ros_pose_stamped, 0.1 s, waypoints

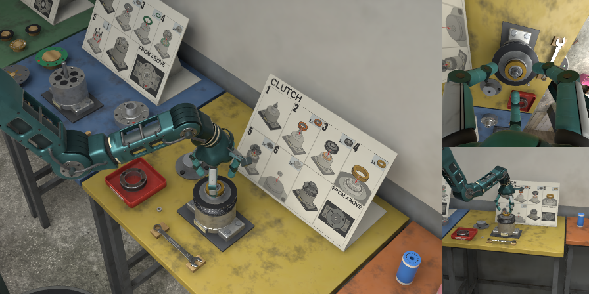R 570 43 990, 1 0 -100, -96 -30 -1, 70, tips 0 -44 152, 37 22 152, -37 22 153. Camera 442 -976 2177, 10 69 -72, 99 -14 0
pose: {position: {x: 0.5703, y: 0.0433, z: 0.9902}, orientation: {x: -0.805, y: 0.593, z: -0.002, w: 0.003}}
gripper: {position: 0.0701}
thumb: {thumb_x: 0.0000, thumb_y: -0.0439, thumb_z: 0.1523}
index: {index_x: 0.0374, index_y: 0.0216, index_z: 0.1524}
middle: {middle_x: -0.0373, middle_y: 0.0215, middle_z: 0.1526}

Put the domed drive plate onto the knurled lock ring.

pose: {position: {x: 0.5668, y: 0.0586, z: 1.0035}, orientation: {x: -0.823, y: 0.568, z: 0.002, w: 0.000}}
gripper: {position: 0.0778}
thumb: {thumb_x: 0.0000, thumb_y: -0.0475, thumb_z: 0.1520}
index: {index_x: 0.0407, index_y: 0.0237, index_z: 0.1521}
middle: {middle_x: -0.0411, middle_y: 0.0235, middle_z: 0.1521}
